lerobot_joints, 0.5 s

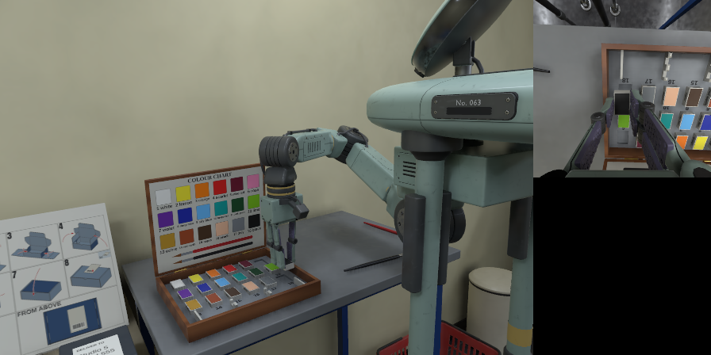R joints 10 110 -68 131 119 -93 117, 377 281 67, 0 0 -100, -14 99 0, 24. Torso joints 576. Base. Camera -354 620 422, 90 -38 -20, -40 -92 -6
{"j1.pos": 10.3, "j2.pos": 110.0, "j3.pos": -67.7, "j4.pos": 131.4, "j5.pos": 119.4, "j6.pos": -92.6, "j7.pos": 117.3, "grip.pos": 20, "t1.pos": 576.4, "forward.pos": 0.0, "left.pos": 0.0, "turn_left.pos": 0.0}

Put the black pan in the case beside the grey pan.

{"j1.pos": 9.0, "j2.pos": 108.8, "j3.pos": -69.5, "j4.pos": 132.0, "j5.pos": 117.7, "j6.pos": -91.8, "j7.pos": 120.2, "grip.pos": 12, "t1.pos": 574.9, "forward.pos": 0.0, "left.pos": -0.1, "turn_left.pos": 0.0}
